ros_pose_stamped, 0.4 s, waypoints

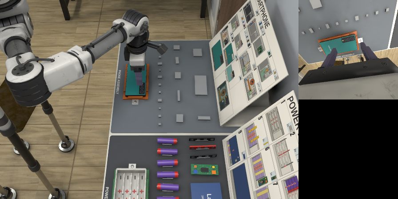R 641 -61 99, 0 -1 -100, -3 -100 0, 73. Base. Camera 705 -830 936, -3 61 -79, 100 0 -4
pose: {position: {x: 0.6410, y: -0.0612, z: 0.0991}, orientation: {x: 1.000, y: -0.013, z: 0.001, w: 0.002}}
gripper: {position: 0.0733}
base: {forward: 0.0000, left: 0.0000, turn_left: 0.000}

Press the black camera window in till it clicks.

pose: {position: {x: 0.5730, y: -0.0590, z: 0.1419}, orientation: {x: 1.000, y: -0.013, z: 0.001, w: 0.002}}
gripper: {position: 0.1100}
base: {forward: 0.0000, left: -0.0003, turn_left: 0.001}
